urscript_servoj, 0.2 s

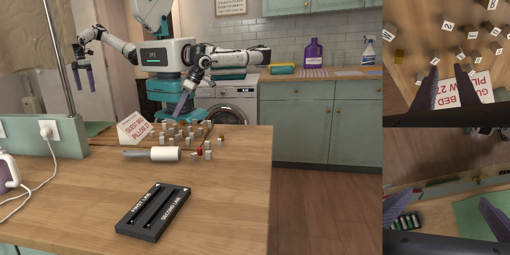R joints -18 122 24 116 -61 80 -145, 374 -343 173, 0 0 -100, 0 100 0, 128. L joints 103 107 -102 139 96 -63 -32, 337 302 90, 35 -38 -86, 86 49 14, 31. Torso joints 393. Base. Camera 1181 1081 433, -72 -60 -34, -61 79 -8
servoj([-0.3128, 2.1373, 0.4190, 2.0192, -1.0620, 1.3906, -2.5322]) # right
rq_move(0) # right
servoj([1.7984, 1.8595, -1.7860, 2.4262, 1.6717, -1.0977, -0.5530]) # left
rq_move(194) # left
set_torso([0.393])
set_base([0.000, 0.000, 0.0000])

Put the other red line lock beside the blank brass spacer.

servoj([-0.3122, 2.1363, 0.4191, 2.0181, -1.0611, 1.3912, -2.5335]) # right
servoj([1.8185, 1.5582, -1.6784, 2.4843, 1.6338, -1.2146, -0.2262]) # left
set_base([0.000, 0.000, 0.0001])
